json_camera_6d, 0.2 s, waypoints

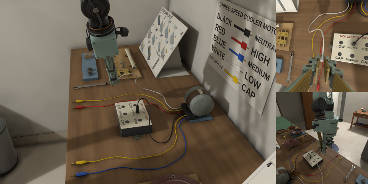R -98 -57 1002, 9 63 77, 19 75 -64, 11. Camera 651, 1 -84 -54
{"arm": {"position": [-0.098, -0.057, 1.002], "rotation": [0.977, -0.206, 0.053, 0.193, 0.748, -0.635], "gripper": 0.011}}

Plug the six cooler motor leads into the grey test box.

{"arm": {"position": [-0.067, -0.042, 0.993], "rotation": [0.933, -0.357, -0.047, 0.235, 0.703, -0.671], "gripper": 0.000}}
